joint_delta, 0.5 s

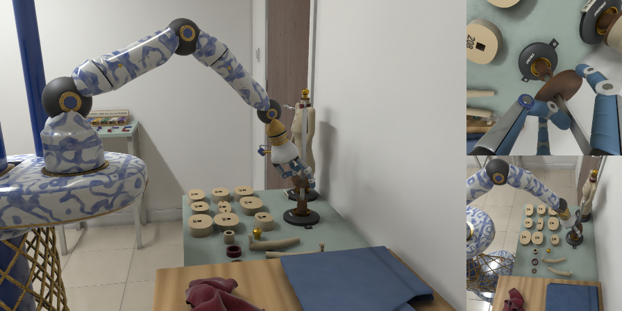R joints -22 58 -12 81 21 22 -11, 680 148 130, 35 6 -93, 92 17 36, 89, tips 0 27 98, 58 30 148, -58 30 148. Torso joints 590. Base. Camera 331 -967 533, 13 96 -26, 99 -14 -2

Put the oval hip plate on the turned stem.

R514562520476504457494485t500500501i495499501m505499501 B500500500
